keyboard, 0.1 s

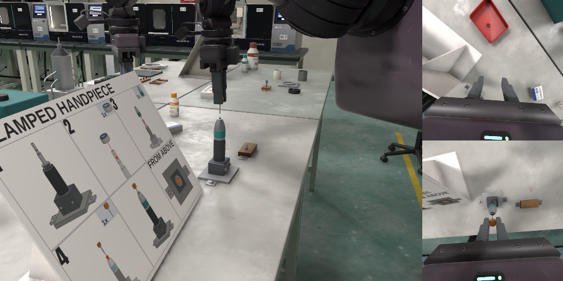R 22 200 831, 6 100 -2, 34 0 94, 14. L -192 180 845, 0 100 0, -36 0 93, 40. Base. Camera 395, 0 34 94, 100 -1 0

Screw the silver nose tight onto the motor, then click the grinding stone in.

R> f4 x14
